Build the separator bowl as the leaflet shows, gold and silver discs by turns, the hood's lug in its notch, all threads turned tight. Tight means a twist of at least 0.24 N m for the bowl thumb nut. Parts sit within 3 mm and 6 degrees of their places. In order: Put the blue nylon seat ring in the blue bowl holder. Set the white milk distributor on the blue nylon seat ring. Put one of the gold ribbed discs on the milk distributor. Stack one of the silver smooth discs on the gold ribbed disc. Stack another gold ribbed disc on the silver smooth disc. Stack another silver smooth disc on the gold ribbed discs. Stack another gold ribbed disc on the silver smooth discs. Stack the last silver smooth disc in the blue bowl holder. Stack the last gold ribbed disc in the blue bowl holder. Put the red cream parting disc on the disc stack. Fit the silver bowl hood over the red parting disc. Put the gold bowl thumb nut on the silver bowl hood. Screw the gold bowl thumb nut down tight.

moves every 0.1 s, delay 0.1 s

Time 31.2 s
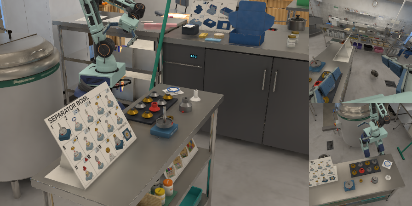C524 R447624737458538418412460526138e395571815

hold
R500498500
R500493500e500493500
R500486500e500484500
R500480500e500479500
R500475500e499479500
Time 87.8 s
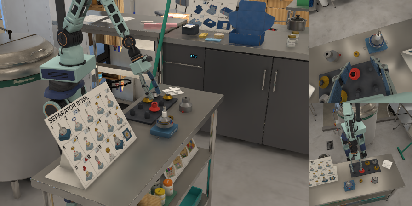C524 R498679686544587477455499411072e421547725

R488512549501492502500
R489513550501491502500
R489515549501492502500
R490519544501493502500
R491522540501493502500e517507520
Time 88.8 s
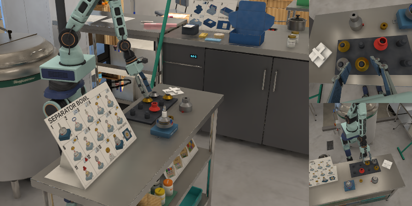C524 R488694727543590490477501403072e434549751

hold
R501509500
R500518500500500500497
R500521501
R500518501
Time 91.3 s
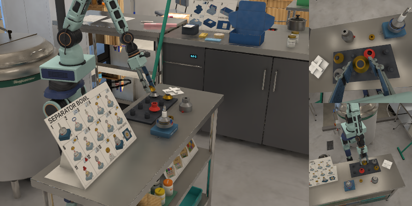C524 R492682713542590485468500405058e422543739

R514490450500508499500
R513489449500508499500
R513489449500509499500e498509474
R514490449500509500500
R514491451499509500500
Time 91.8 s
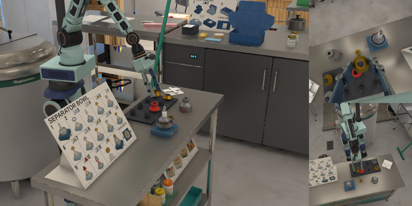C524 R501676683539590479451500413058e418547720

R513491451499509499500
R513492451499508499500
R513496451499507500500
R513500454499505500500
R510503467499503499500
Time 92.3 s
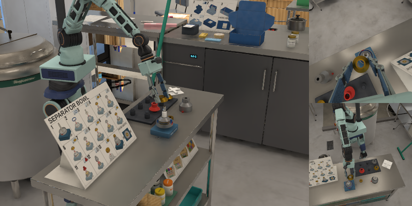C524 R508672655535590473439500421058e421555707

R506503479499502499500
R502501490
hold
R500500500
hold
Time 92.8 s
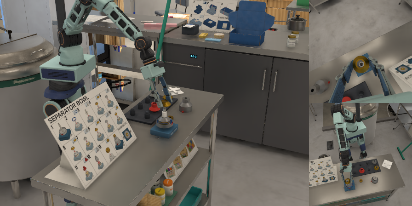C524 R510673647535589472437500422058e423560701

hold
hold
R500508501
R500519501
R500532501
R500538500
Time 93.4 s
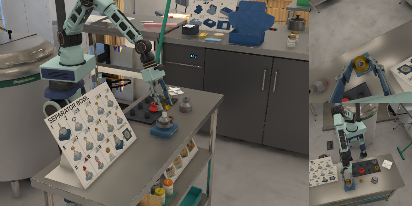C524 R510679647535589472437500422058e424562701

R500534501
R500522501501501500514
R499511501
R500503500500500500500
R500500500
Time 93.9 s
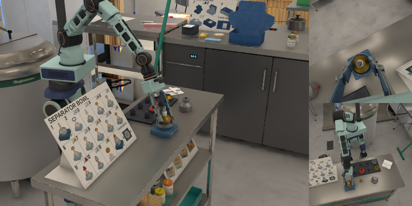C524 R510692648534590472436501423058e430569698

hold
hold
hold
hold
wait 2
R498492502
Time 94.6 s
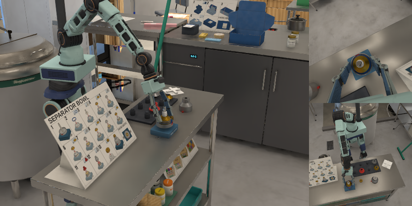C524 R510692648534590472437500423072e431569698

R496482505500499500500
R494469510
R491461516500498500500
R491466529500495500500
R491479541500492499500
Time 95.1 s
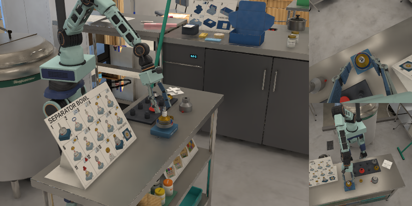C524 R508682651535589472438500422072e424560703

R493494548500491499500
R495505552500490499500
R495510553500490499500
R495510554500490499500
R495509553500490499500
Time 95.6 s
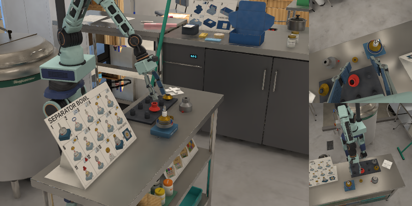C524 R504676678542588478453500412072e419550715

R495509553500490499500
R495510553500490499500
R495510553500490499500
R495510553499490499500e510498536
R495510553499490499500e509499534
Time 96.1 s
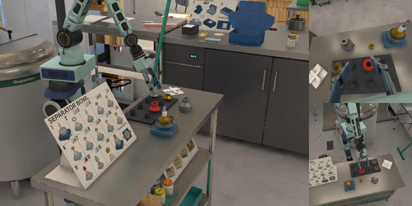C524 R501681708548587486470501404072e425546735

R495511553500490499500e510502535
R496513551500490499500e511505538
R496517548499491499500e514509537
R496520544499492499500e517512536
R496519531500494500500e516513531
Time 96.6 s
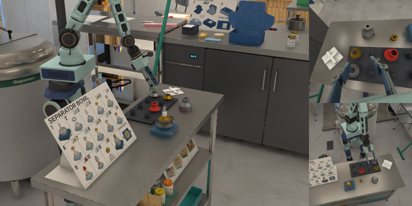C524 R498688736552585494489500401072e431548755

R498514519500496500500e512511521
R499507508e505506508
hold
R500500500
hold
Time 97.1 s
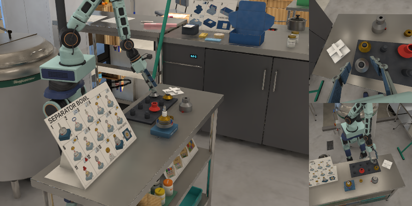C524 R497694746552585497495499400072e436552765

R500502500
R500509500
R500516501501500500497
R500520501
R500519500
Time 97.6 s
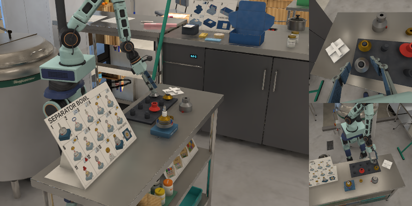C524 R497698746552585497495500400070e440555766

R500511500
hold
R500500500
R500500500500500500483
hold
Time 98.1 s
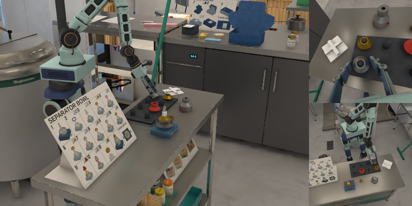C524 R497703746552585497495500400069e444560767

hold
hold
hold
hold
R500500500500500500493
hold
R500500500500500500504
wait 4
R500492500
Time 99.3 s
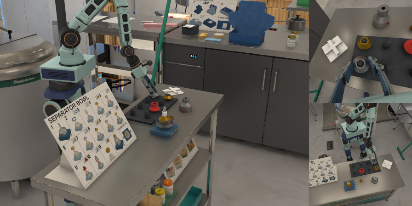C524 R497703746552585497495500400057e444560767

R500481500
R500467497500501500500
R501458490500503500500
R502461475500506500500
R505473461500508500500
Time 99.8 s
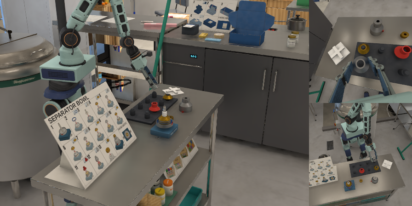C524 R498688743552585496491500400057e432549763

R507483452500509500500
R507489448500510500500
R507491446500511500500
R507491446500511500500
R507492448500510500500
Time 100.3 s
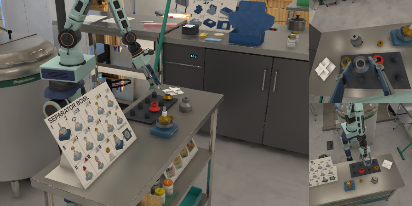C524 R501680718551585487475500403057e425545746

R507491446499510500500
R507491446499511499500
R507491447500511499500
R507491447500510500500
R506491446500510500500e494509467
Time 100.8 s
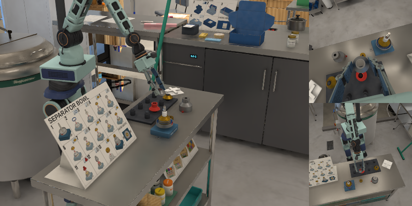C524 R505675686547585476454500411057e423547727

R506492446500510499500
R507494447500510499500
R507497447499509500500
R506500450499507500500
R505502462499505499500
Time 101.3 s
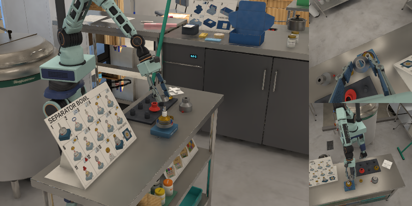C524 R508672659542586469440500420057e421554710

R503503476
R501502490
hold
hold
hold
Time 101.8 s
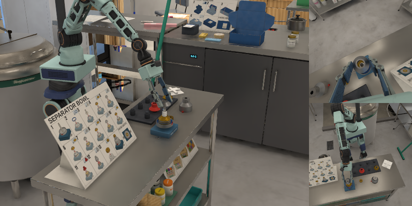C524 R510673648541585467437500422057e421558703

R500508500
R500517500500500501500
R500529500
R500536500
R500531500
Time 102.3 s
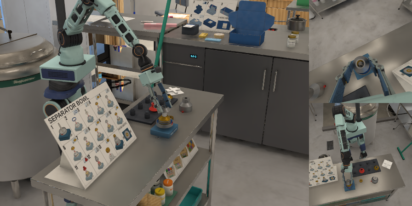C524 R510682648540585467437500422057e425561703

R500521501500501500515
R499511501
hold
hold
hold
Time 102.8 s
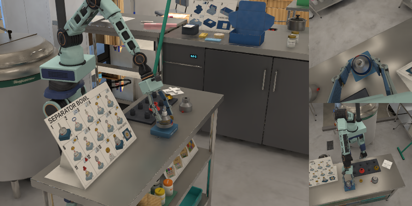C524 R510690648540585467436500423073e432566703

hold
R499492502
R497482505500499500500
R495469511500498500500
R494461519500497500500
R497469533500494500500
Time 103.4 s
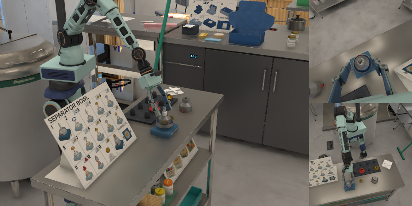C524 R509685649540585467437500422073e427561705

R500484546500491500500
R505499552500490500500
R507508554500490500500
R507511553501490500500
R506511552501490500500
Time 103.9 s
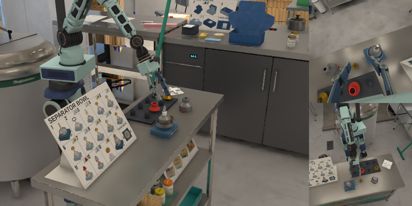C524 R509676674546585473450499413073e424551718

R506511553500489500500
R506511553500489500500
R506511553500490500500e515500536
R506511553500490499500e514502535
R507512553500490499500
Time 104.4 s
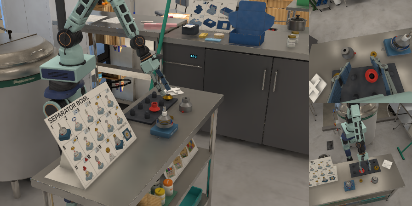C524 R512681701550585482467500406073e432550736

R506514552500490500500
R506518550500490500500
R505521544500492500500
R504519532500494500500
R503514518
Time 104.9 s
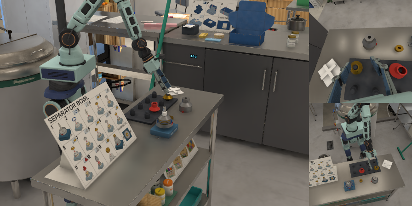C524 R516689729553584492485500401073e441555755

R501508509500499500500
hold
hold
hold
R500508500
